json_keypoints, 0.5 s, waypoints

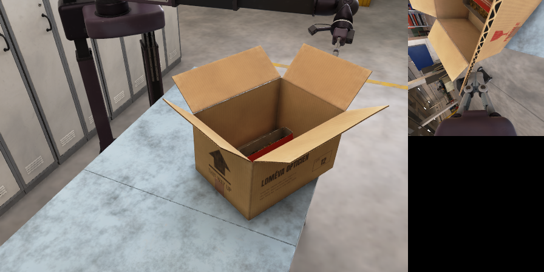R 809 610 1174, 58 -52 -63, -46 42 -78, 0. Camera 1661 -111 1687, -75 24 -61, 33 94 -3
{"arm": {"points": [739.5, 672.8, 1249.5, 813.5, 606.0, 1181.9, 804.2, 614.4, 1166.4]}}

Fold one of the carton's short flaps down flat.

{"arm": {"points": [779.8, 565.7, 1251.8, 847.1, 489.8, 1186.9, 838.9, 499.1, 1170.6]}}
